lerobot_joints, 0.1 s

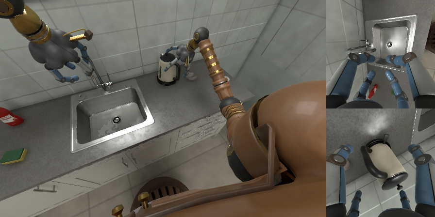R joints 54 51 -44 94 50 -95 -12, 818 -453 205, 50 19 -84, 79 30 54, 195, tips 0 -110 179, 110 0 179, 0 110 179, -110 0 179. L joints 48 108 -72 122 -88 84 -58, 636 108 432, 41 -10 -91, -67 -71 -23, 52, tips 0 36 179, 35 0 179, 0 -36 179, -36 0 179. Torso joints 416. Camera 106 -31 742, 55 -24 -80, -40 -92 0
{"right_j1.pos": 53.5, "right_j2.pos": 50.7, "right_j3.pos": -44.0, "right_j4.pos": 94.1, "right_j5.pos": 49.6, "right_j6.pos": -94.8, "right_j7.pos": -11.5, "right_grip.pos": 100, "right_thumb_x.pos": 0.0, "right_thumb_y.pos": -109.7, "right_thumb_z.pos": 178.7, "right_index_x.pos": 110.1, "right_index_y.pos": 0.0, "right_index_z.pos": 179.1, "right_middle_x.pos": 0.0, "right_middle_y.pos": 109.9, "right_middle_z.pos": 179.0, "right_ring_x.pos": -109.6, "right_ring_y.pos": 0.0, "right_ring_z.pos": 178.9, "left_j1.pos": 48.4, "left_j2.pos": 108.4, "left_j3.pos": -71.7, "left_j4.pos": 121.9, "left_j5.pos": -87.5, "left_j6.pos": 83.7, "left_j7.pos": -58.2, "left_grip.pos": 27, "left_thumb_x.pos": 0.0, "left_thumb_y.pos": 35.7, "left_thumb_z.pos": 178.7, "left_index_x.pos": 35.3, "left_index_y.pos": 0.3, "left_index_z.pos": 178.9, "left_middle_x.pos": -0.4, "left_middle_y.pos": -36.0, "left_middle_z.pos": 178.8, "left_ring_x.pos": -35.6, "left_ring_y.pos": 0.0, "left_ring_z.pos": 178.8, "t1.pos": 416.1}

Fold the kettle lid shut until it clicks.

{"right_j1.pos": 53.9, "right_j2.pos": 52.3, "right_j3.pos": -42.6, "right_j4.pos": 96.0, "right_j5.pos": 51.2, "right_j6.pos": -98.0, "right_j7.pos": -10.3, "right_grip.pos": 100, "right_thumb_x.pos": 0.0, "right_thumb_y.pos": -110.2, "right_thumb_z.pos": 178.7, "right_index_x.pos": 110.0, "right_index_y.pos": 0.0, "right_index_z.pos": 179.1, "right_middle_x.pos": -0.2, "right_middle_y.pos": 109.7, "right_middle_z.pos": 179.0, "right_ring_x.pos": -109.5, "right_ring_y.pos": 0.0, "right_ring_z.pos": 178.9, "left_j1.pos": 48.5, "left_j2.pos": 108.4, "left_j3.pos": -71.7, "left_j4.pos": 122.0, "left_j5.pos": -87.5, "left_j6.pos": 83.7, "left_j7.pos": -58.2, "left_grip.pos": 27, "left_thumb_x.pos": 0.0, "left_thumb_y.pos": 35.8, "left_thumb_z.pos": 178.7, "left_index_x.pos": 35.4, "left_index_y.pos": 0.3, "left_index_z.pos": 178.9, "left_middle_x.pos": -0.3, "left_middle_y.pos": -36.1, "left_middle_z.pos": 178.8, "left_ring_x.pos": -36.2, "left_ring_y.pos": 0.1, "left_ring_z.pos": 178.8, "t1.pos": 416.1}
